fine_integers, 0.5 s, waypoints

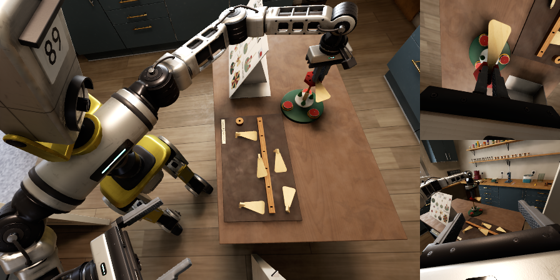R 332 -23 412, 32 94 -7, 94 -31 14, 110. L 360 632 206, 3 0 -100, -75 -66 -2, 11. Base. Camera 440 45 793, -37 27 -89, 78 61 -14
33210,-2279,41235,-14527,-12091,-15030,11000,35971,63195,20589,-28515,12860,-388,1071,0,0,0

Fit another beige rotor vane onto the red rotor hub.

33199,-2300,41242,-14525,-12091,-15031,11000,35982,63197,23965,-28515,12864,-409,5803,-2,4,3
